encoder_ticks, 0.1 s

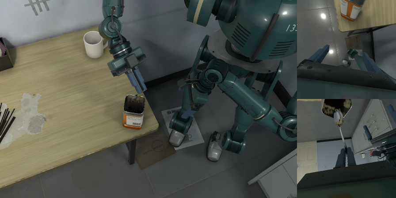R joints 9 119 -33 124 -5 33 84, 374 -301 262, 40 68 -61, -87 50 -2, 8. L joints 50 -5 -77 107 -136 97 30, 284 -160 129, 13 -30 -95, -92 -39 0, 104. Torso joints 385. Camera 847 -150 1054, -49 -12 -86, -36 93 7
2153,3401,1668,3460,1988,2422,3005,8,2622,1987,1167,3261,497,3155,2390,104,385

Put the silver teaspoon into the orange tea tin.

2143,3395,1674,3466,1989,2407,3010,0,2622,1987,1167,3261,497,3155,2390,104,385
